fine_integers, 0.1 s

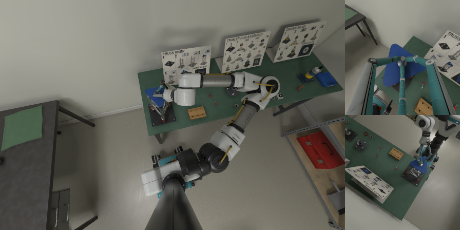R 487 -70 1161, 64 33 -69, 17 -94 -30, 19, tips 0 -12 200, 9 10 201, -19 11 199. Base. Camera 55 -26 1866, 34 -11 -93, -31 -95 0
48684,-7016,116055,-26105,-698,-10040,1897,0,-1233,19982,883,976,20069,-1930,1090,19909,0,0,0

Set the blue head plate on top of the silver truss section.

48650,-7000,115347,-26104,-710,-10040,436,0,-520,19764,249,-144,19695,-1961,1098,19917,2,12,1
